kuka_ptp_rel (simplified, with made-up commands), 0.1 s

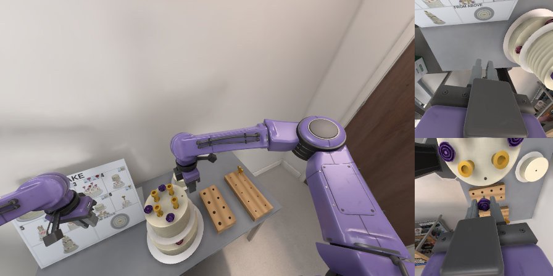R joints 112 22 74 103 -44 -94 0, 440 -17 345, 0 0 -100, 97 25 0, 28. L joints 159 71 13 125 -55 -86 64, 402 339 298, 0 0 -100, 0 -100 0, 14. Torso joints 821. Base. Camera 134 -18 828, 76 -17 -63, -21 -98 0

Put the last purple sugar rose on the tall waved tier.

R: PTP_REL {A1 -0.84, A2 -1.38, A3 0.21, A4 -1.22, A5 -0.51, A6 0.11, A7 0.27}
R: GRIP(24.9)
L: PTP_REL {A1 -0.32, A2 -0.10, A3 0.12, A4 -0.01, A5 -0.17, A6 0.25, A7 -0.01}
SET_torso({t1 1.1})
